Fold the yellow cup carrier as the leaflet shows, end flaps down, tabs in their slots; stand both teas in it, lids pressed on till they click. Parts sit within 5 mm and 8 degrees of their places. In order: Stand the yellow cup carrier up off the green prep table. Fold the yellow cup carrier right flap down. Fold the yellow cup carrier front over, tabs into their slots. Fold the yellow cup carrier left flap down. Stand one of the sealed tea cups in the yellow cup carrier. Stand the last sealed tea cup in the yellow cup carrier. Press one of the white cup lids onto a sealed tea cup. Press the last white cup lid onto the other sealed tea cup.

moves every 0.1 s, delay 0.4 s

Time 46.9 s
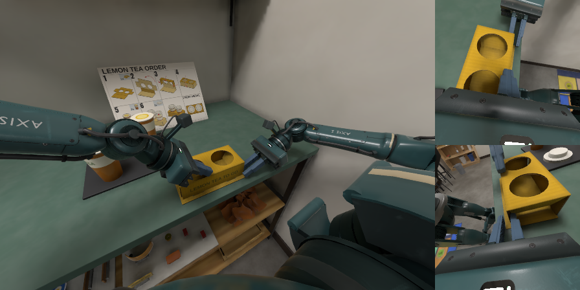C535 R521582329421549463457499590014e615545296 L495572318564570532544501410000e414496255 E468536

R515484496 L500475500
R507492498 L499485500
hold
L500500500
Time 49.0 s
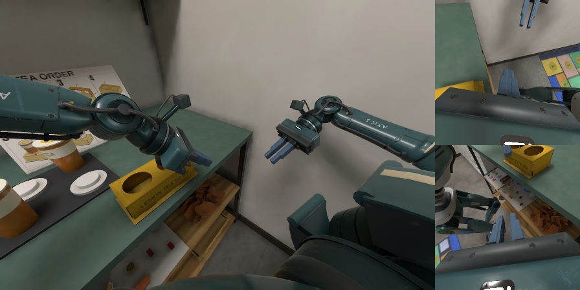C535 R538570329425556465457500591014e617549288 L495562317564571531543500410000e414491248 E468536

hold
hold
hold
hold
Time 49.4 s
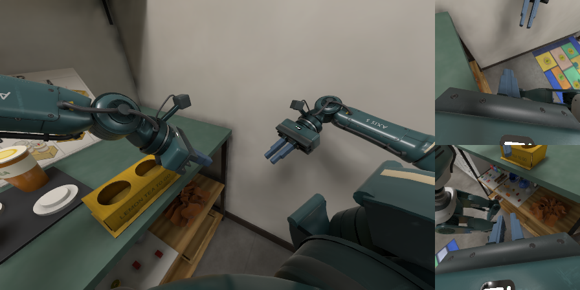C535 R538570329425556465457500591014e619549285 L495562317564571531544500410000e415491250 E468536

hold
E503500
E519500
E547500
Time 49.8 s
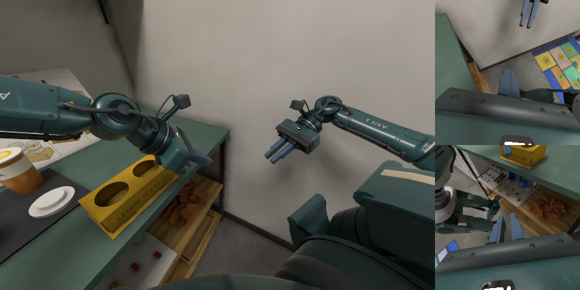C535 R538570329425556465457500590014e619549285 L495562317564571531543500410000e415491250 E468536

E582500
E612500
E631500
E637500
E629500
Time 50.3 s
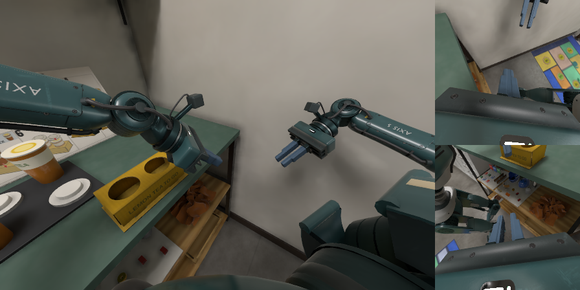C535 R549570324421556473468500595014e625549272 L505562317567571524533500406000e418491259 E474536

E607500
E573500
hold
hold
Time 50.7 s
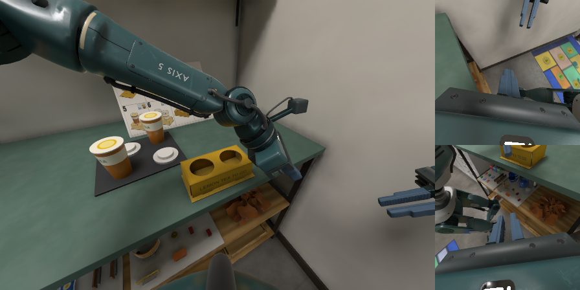C535 R588570291418556512514500599014e631549210 L546562305570571491487500401000e441491293 E501536

hold
hold
hold
hold
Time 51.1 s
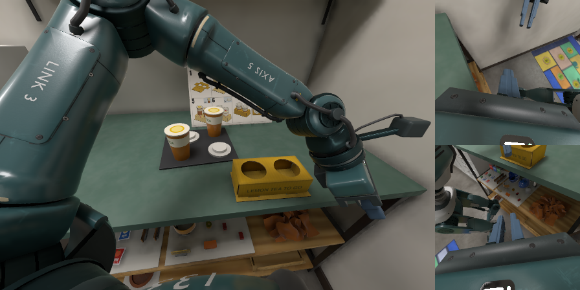C535 R605570253428556542551500586014e615549161 L571562281561571465450500413000e471491310 E523536

hold
L495499507500497501540
L490497517499493503540
L481495530499487505540
L474494540499483507540
L470493545499480507540
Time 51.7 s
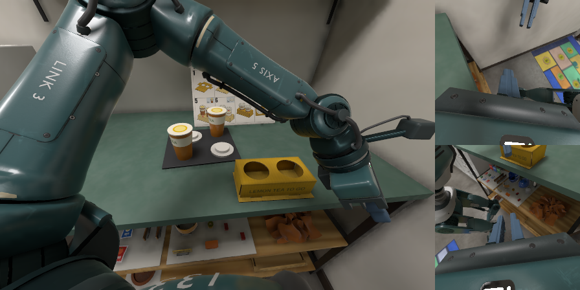C535 R606570252429556543552500586014e614549160 L572562281561571464450500414000e472491311 E524536

L470493546498480508540
L470492547498479508540
L468492549499479508540
L468493547499480508540
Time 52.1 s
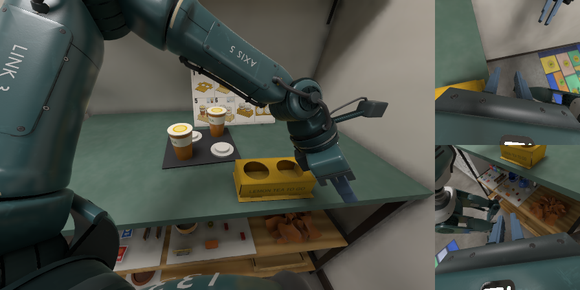C535 R606570252429556543552500586014e614549160 L563560295561575476469495405035e464486308 E524536

L469493547499479509535e485496495
L468493547499479509500e484501502
L468493548499479508500e484504505
L467492547499479508500e486506507
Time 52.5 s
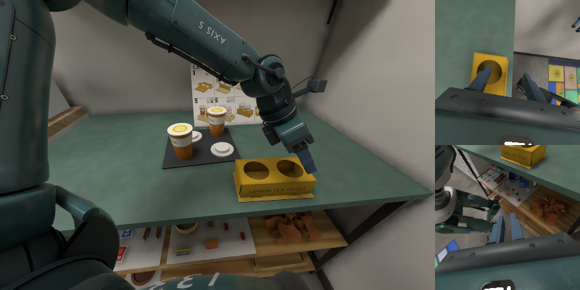C535 R606570252429556543552500586014e614549160 L550557315557581492499491400071e454479302 E524536

L467493546498479508500e488508510
L467493547498479508500e490510512
L468494546499480508500e492513514
L468494545499481508500e493516516
